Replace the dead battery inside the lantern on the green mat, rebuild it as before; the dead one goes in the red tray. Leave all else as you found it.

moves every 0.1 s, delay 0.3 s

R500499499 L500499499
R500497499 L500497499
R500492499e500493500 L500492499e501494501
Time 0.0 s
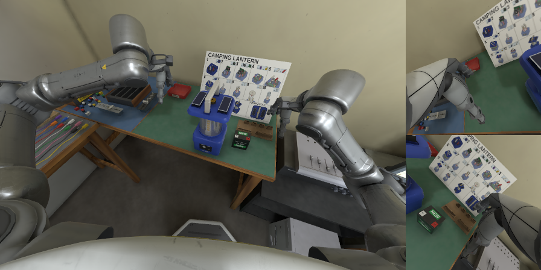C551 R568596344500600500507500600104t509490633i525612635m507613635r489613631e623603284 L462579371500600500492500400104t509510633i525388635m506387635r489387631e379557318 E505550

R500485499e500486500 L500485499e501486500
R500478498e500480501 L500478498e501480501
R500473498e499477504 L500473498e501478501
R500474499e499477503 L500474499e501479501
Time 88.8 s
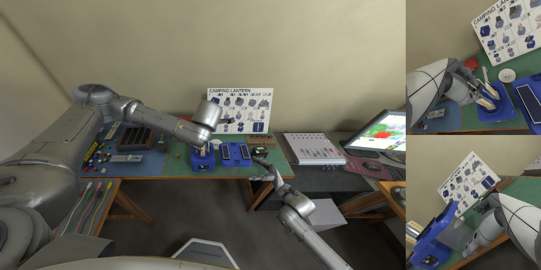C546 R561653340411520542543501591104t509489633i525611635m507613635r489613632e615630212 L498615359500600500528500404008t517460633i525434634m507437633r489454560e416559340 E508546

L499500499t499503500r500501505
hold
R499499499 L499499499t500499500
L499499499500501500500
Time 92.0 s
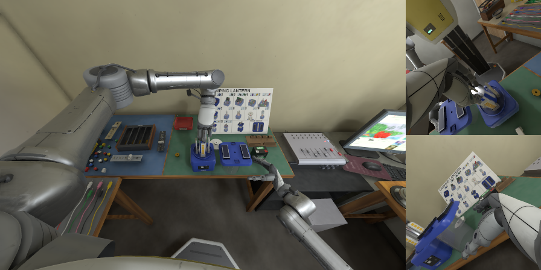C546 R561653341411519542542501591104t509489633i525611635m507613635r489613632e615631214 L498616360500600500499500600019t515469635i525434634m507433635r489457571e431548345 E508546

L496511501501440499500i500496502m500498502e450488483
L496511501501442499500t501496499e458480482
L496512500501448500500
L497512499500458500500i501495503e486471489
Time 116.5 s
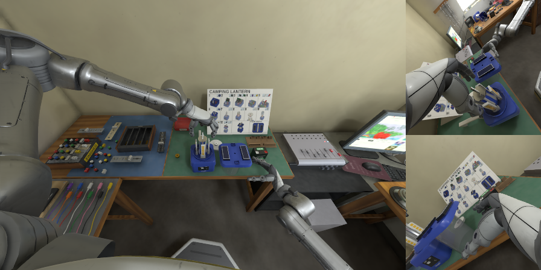C546 R561654340411519542542501591104t509489633i525611635m507613635r489613632e615631212 L498613359501600501400501493077t511496634i525402636m507402635r489457571e397527330 E508546

hold
L500499498
hold
hold
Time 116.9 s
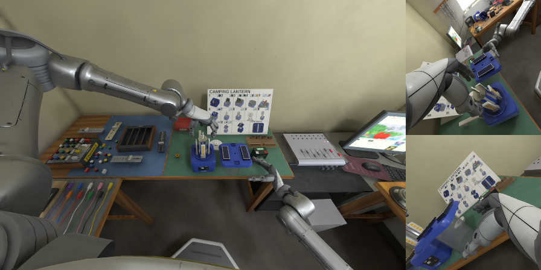C546 R561654340411519542542501591104t509489633i525611635m507613635r489613632e615631212 L498613359500600500400500493077t511496634i525402636m507402635r489457571e397527330 E508546

hold
L500500499e496512501
Le490529501
Le487541500
L499500499500500500500e490544500
Le491546499
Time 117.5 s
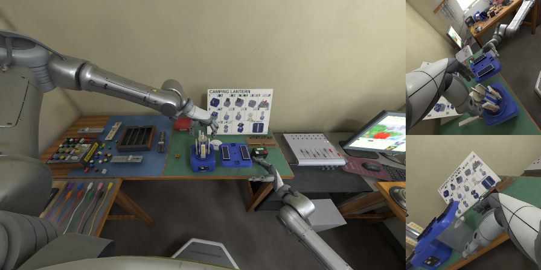C546 R561654340411519542542501591104t509489633i525611635m507613635r489613632e615631212 L498613359500600500400500493077t511496634i525402636m507402635r489457571e397529330 E508546

Le494546498
L499500499500500500500e497548497
Le500550496
L500499499e505549496
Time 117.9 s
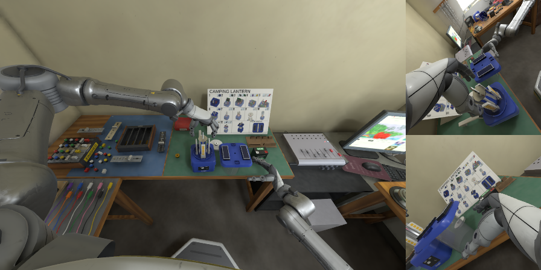C546 R561654340411520542543501591104t509489633i525611635m507613635r489613632e615631212 L498613359500600500400500493077t511496634i525402636m507402635r489457571e392547330 E508546

Le508549495
L500499498e510547494
Le509531496
hold
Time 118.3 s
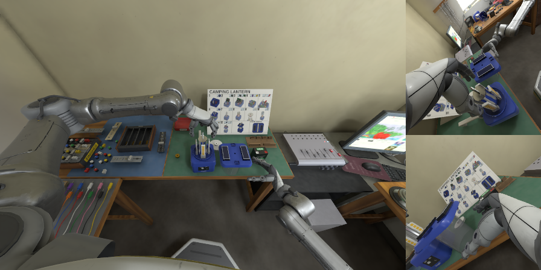C546 R561654340411520542542501591104t509489633i525611635m507613635r489613632e615631212 L498614359500600500400500493077t511496634i525402636m507402635r489457571e391566328 E508546

hold
hold
L500506499
L500512500
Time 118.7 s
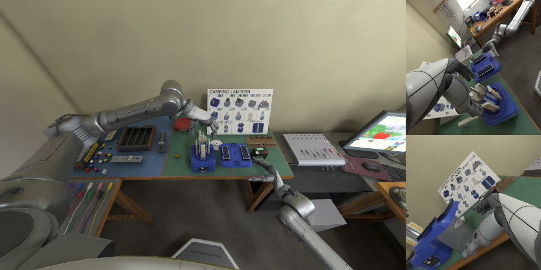C546 R561654340411519542542501591104t509489633i525611635m507613635r489613632e615631212 L498614359500600500400500493077t511496634i525402636m507402635r489457571e394580326 E508546

L500516500
L499516499
L499516499
L499514499
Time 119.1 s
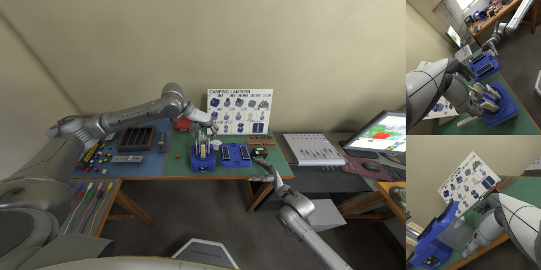C546 R561654340411519542542501591104t509489633i525611635m507613635r489613632e615631212 L499617359500600500400500493077t511496634i525402636m507402635r489457571e394581326 E508546

L500513499
L500511499
L500507499
hold
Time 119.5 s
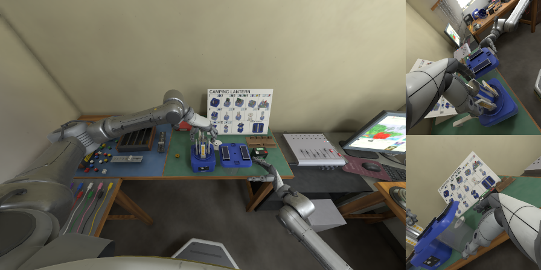C546 R561654340411519542542501591104t509489633i525611635m507613635r489613632e615631212 L498624359500600500400500493077t511496634i525402636m507402635r489457571e394585324 E508546

hold
Lm500502500
Lt501496500i500504500m500505500
L499499499t501493500i500507500m500508500
Lt502490500i500510500m500510500
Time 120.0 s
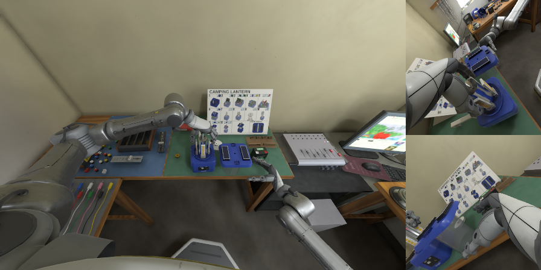C546 R561654340411519542542501591104t509489633i525611635m507613635r489613632e615631212 L498626359500600500400500493077t511496634i525402636m507403635r489457571e394587324 E508546

Lt502490500i500511500m500511500
Lt501491500i500505500m500505500
Lt500501500i500500499m500501500
Lt500496499i500501499m500502499r500500499
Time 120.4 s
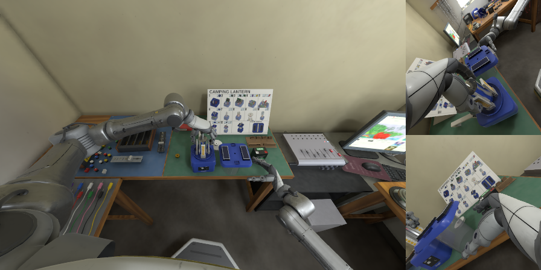C546 R561654340411519542542501591104t509489633i525611635m507613635r489613632e615631212 L498626359500600500400500493060t512488634i525411636m507412635r489457571e394586324 E508546

Lt500489499i500505500m500506499r500500497
Lt501482498i499508500m500509498r500500497
Lt501483498r500500497
Lt501481498i499510499m500510498r500500497
Lt501482498m500511498r500500497
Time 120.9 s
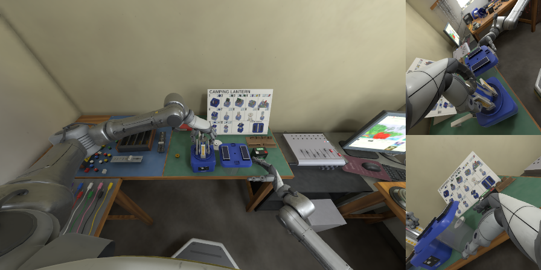C546 R561654340411519542542501591104t509489633i525611635m507613635r489613632e615631212 L498626359500600500400500493057t512487634i526413635m507414635r489457569e394586324 E508546

Lt501482498r500500497
Lt501482498r500499497
Lt501481498m499510498r500499497
Lt501481498r500499497
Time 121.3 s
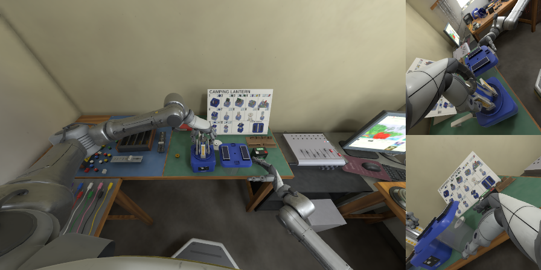C546 R561654340411519542542501591104t509489633i525611635m507613635r489613632e615631212 L498626359500600500400500493056t512487634i525414636m507414635r489457565e394586324 E508546

Lt501481498r500499498
Lt501481498m500510498
Lt501481498r499498499
Lt501481498
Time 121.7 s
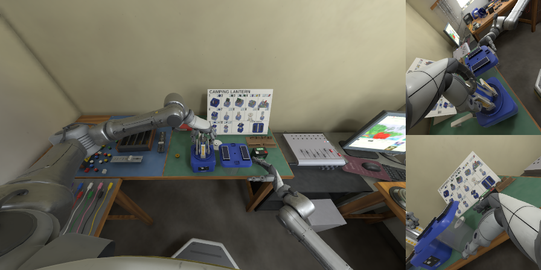C546 R561654340411519542542501591104t509489633i525611635m507613635r489613632e615631212 L498626359500600500400500493056t512487634i525414636m507414635r489455561e394586324 E508546

Lt501481498
Lt501481498
Lt501481498
Lt501481498
Lt501481498
Lt501481498
Lt501481498i500509499
Lt501481498
Lt501481498
Lt501481498i499509499
Lt501481498
Lt501481498
Lt501481498
Lt501481498
Lt501481498
Lt501481498
Lt501481498
Lt500481498
Lt500481498
Lt500481498
Lt500481498
Lt500481498
Lt500481498
Lt500481497
Lt500481497
Lt500481498
Lt500482498
Lt500482498
Lt500481498
Lt500481498
L499496498t500481498
L499491498t500481498
L500483499t500481498
L500477499t500481497
L500475499t500481497
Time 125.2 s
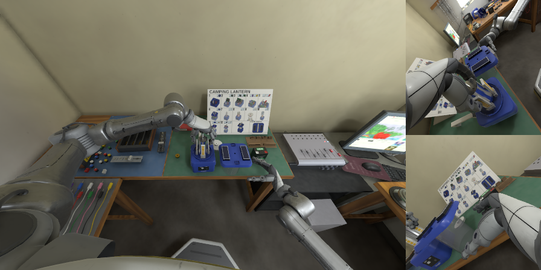C546 R561654340411519542542501591104t509489633i525611635m507613635r489613632e615631212 L498626359500600500400500493056t512487634i526414636m507414635r488453560e394586324 E508546

L500477499t500481497
L499486499t500482498
L499494499t500482498
Lt500482498
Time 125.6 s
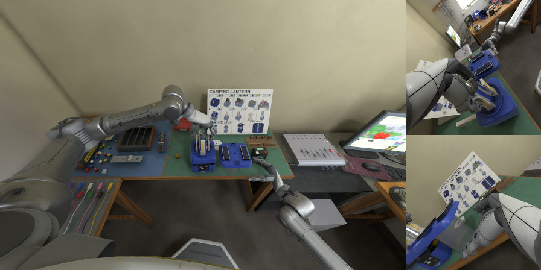C546 R561654340411519542542501591104t509489633i525611635m507613635r489613632e615631212 L498617359500600500400500493056t513486634i526414636m507414636r488453560e394582325 E508546

Lt500481498
Lt500481498
Lt500481498
Lt500481498
Lt500481498
Lt500481498
Lt500481497
Lt500481497
Lt500481497
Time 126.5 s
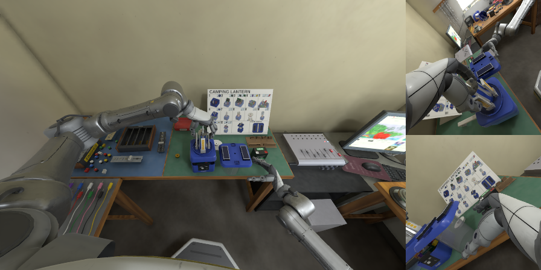C546 R561654340411519542542501591104t509489633i525611635m507613635r489613632e615631212 L498615359500600500400500493056t512486634i526414636m507414636r488453560e394580326 E508546

Lt500482498
Lt500482498
Lt500481498
Lt500481498
Lt500481498
Lt500481498
Lt500481498
Lt500481497
Lt500481497
Lt500481497
Lt500482498
Lt500482498
Lt500481498
Lt500481498
Lt500481498
Lt500481498
Lt500481498
Ri499501499m499491500r499497500 Lt500481497
Ri496501499m498463492r498473499 Lt500481497
Ri493502499m499442468r499442481 Lt500481497
Ri494503498m501450452r500439454 Lt500482498
Rm502475461r501462448 Lt500482498
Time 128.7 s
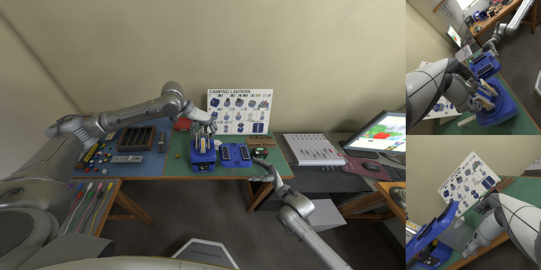C546 R561654340411519542542501591102t509489633i524610636m506606635r489610632e615631212 L498615359500600500400500493056t512486634i526414636m507414636r488453560e394580326 E508546

Rr501490462 Lt500481498
Rm500498492r501499484 Lt500481498
Rm500499494r501500494 Lt500481498
Lt500481498
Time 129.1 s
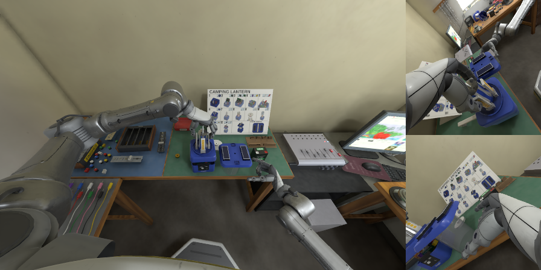C546 R561654340411519542542501591074t509490633i517611634m506548587r488543582e615631212 L498615359500600500400500493056t512487634i526414636m507414636r488453560e394580326 E508546

Rm500500498 Lt500481497
R500495499500499498500 L500494499t500481497
R500487498500498496500 L500487499t500481497
R500476497500496492500 L498477501t500482498i499509499
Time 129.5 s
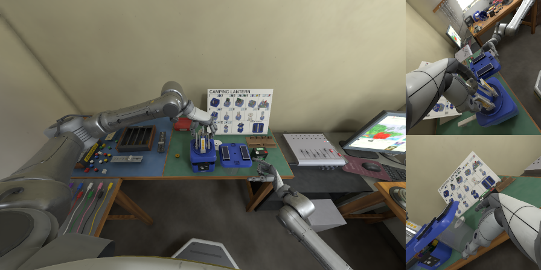C546 R561654340411519542542501591074t509490633i517612634m506547581r489543572e615631212 L498615359500600500400500493056t512487634i526414636m507414636r488453560e394580326 E508546

R501466496500494489500 L494468505t500482498
R501458495499492486500e545460518 L487472514500501500500t500481498
R501453494499491484500 L477486527t500481498
R501450495500490482500 L470503536499502500500t500481498
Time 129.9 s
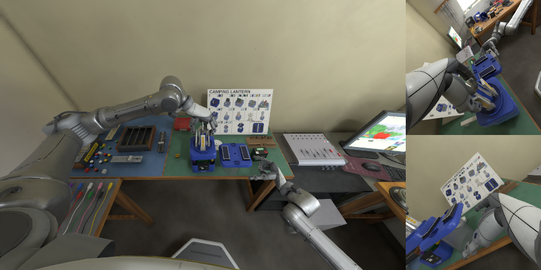C546 R561648339411527538539497592074t509490633i517612634m506547580r489543572e619628213 L498609360500600500400500493056t512487634i526414636m507414636r488453560e394578327 E508546

R499449496500489482500 L468513538t500481497
R497451497500489483500 L467518538500502501500t500481497
R494456499500488484500 L468520536t500481497
R490462504500487484500 L470523535501501500500t500482498
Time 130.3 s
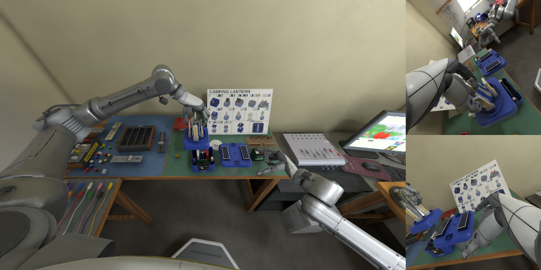C546 R562632337415545528527491596074t509490633i517612634m506547580r489543572e638608221 L490604370500600500400500495056t512487634i526414636m507414636r488453560e391572327 E508546

R486468509501487485500 L472527533501501500500t500482498
R482475514502486486500 L475533529501502501500t500481498
R478482518502485487500 L480539523t500481498
R473489523503483488500 L485542516t500481498
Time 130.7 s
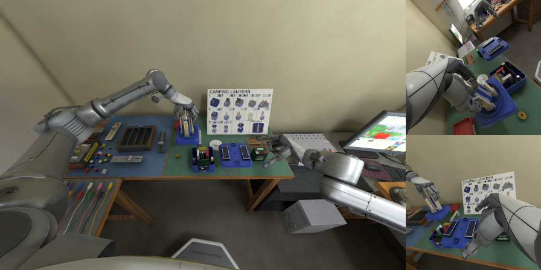C546 R559613337427567513506487599074t509490633i517612634m506547580r489543572e651579236 L475615387500600499400500497056t512487634i526414636m507414636r488453560e391574326 E508546

R468496528503482489500 L491541510t500481497
R462500532503481490500 L495534504t500481497
R458503536504480490500e467474574 L498526500t500481497
R456505538505480490500e459467574 L499517499t500481498e505506500
